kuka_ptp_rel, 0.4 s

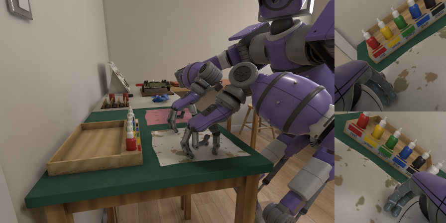R joints 96 37 -81 133 30 -102 91, 449 -69 15, 2 0 -100, 99 -11 2, 51, tips 14 6 124, 24 72 126, 7 72 126, -10 40 66. L joints 70 44 -48 133 28 -92 56, 469 121 15, 2 -1 -100, -99 11 -2, 53, tips 14 -6 124, 24 -73 126, 6 -73 125, -10 -41 66. Torso joints 308. Base. Camera 678 544 259, -26 -93 -26, -96 28 -3

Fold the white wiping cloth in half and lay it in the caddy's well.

R: PTP_REL {A1 0.11, A2 0.04, A3 0.28, A4 -1.15, A5 0.16, A6 0.94, A7 -0.75}
R: GRIP(33.4)
R: SET_thumb({thumb_x -0.1, thumb_y -3.1, thumb_z 0.2})
R: SET_index({index_x 0.1, index_y -7.6, index_z 0.1})
R: SET_middle({middle_x 0.1, middle_y -7.3, middle_z 0.0})
L: PTP_REL {A1 0.64, A2 -0.63, A3 0.06, A4 -1.36, A5 0.27, A6 0.32, A7 -0.63}
L: GRIP(33.6)
L: SET_thumb({thumb_x 0.3, thumb_y 3.4, thumb_z -0.2})
L: SET_index({index_x 0.0, index_y 8.0, index_z 0.0})
L: SET_middle({middle_x 0.1, middle_y 6.7, middle_z -0.1})
